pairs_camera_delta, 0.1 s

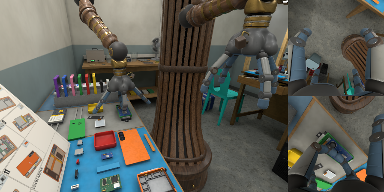R -107 65 732, 2 92 39, 33 36 -87, 0, tips 0 -9 162, 140 0 163, 0 9 163, -138 0 165. L 309 -24 469, -2 93 38, -100 -2 1, 195, tips 0 110 179, 110 0 179, 0 -110 179, -110 0 179. Base. Camera 362, 2 -93 -37

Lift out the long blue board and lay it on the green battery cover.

R: position x=+0 y=-3 z=-1 thumb thumb_x=+0 thumb_y=+2 thumb_z=-2 index index_x=-6 index_y=+0 index_z=+4 middle middle_x=+0 middle_y=-4 middle_z=-3 ring ring_x=+6 ring_y=+0 ring_z=+4 | L: position x=+0 y=+0 z=+0 | base forward=+0 left=+0 turn_left=+0.0
